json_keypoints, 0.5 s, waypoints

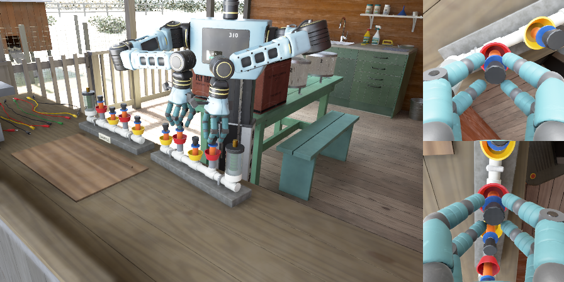R 417 -72 1060, -4 -8 -100, -92 40 0, 18, tips 19 -17 131, 19 17 131, -19 17 131, -19 -17 131. L 499 80 1061, 5 -7 -100, -80 -61 0, 18, tips 19 17 131, 19 -17 131, -19 -17 131, -19 17 131. Base. Camera 1413 355 1465, -88 -27 -40, -31 95 3
{"right": {"points": [421.9, -62.7, 1179.8, 434.7, -79.6, 1060.2, 400.0, -64.5, 1060.3], "thumb": [18.8, -17.0, 131.2], "index": [18.6, 17.1, 131.3], "middle": [-18.6, 17.0, 131.4], "ring": [-18.6, -16.6, 131.1]}, "left": {"points": [492.8, 87.6, 1180.8, 484.1, 68.0, 1061.2, 514.6, 91.1, 1061.3], "thumb": [18.8, 17.3, 131.1], "index": [18.6, -17.2, 131.2], "middle": [-18.6, -16.8, 131.0], "ring": [-18.6, 17.0, 130.8]}, "base": [0.0, 0.0, 0.000]}

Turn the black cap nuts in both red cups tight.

{"right": {"points": [408.8, -66.6, 1179.6, 427.5, -56.7, 1059.9, 406.4, -88.6, 1060.1], "thumb": [19.0, -17.0, 131.5], "index": [18.6, 17.1, 131.8], "middle": [-18.6, 17.5, 131.5], "ring": [-18.6, -17.5, 131.5]}, "left": {"points": [489.9, 74.7, 1180.8, 507.6, 61.5, 1061.3, 490.0, 95.9, 1061.1], "thumb": [18.1, 16.9, 130.5], "index": [18.6, -17.2, 130.5], "middle": [-18.6, -17.0, 131.0], "ring": [-18.6, 17.1, 130.7]}, "base": [-0.1, 0.0, 0.000]}
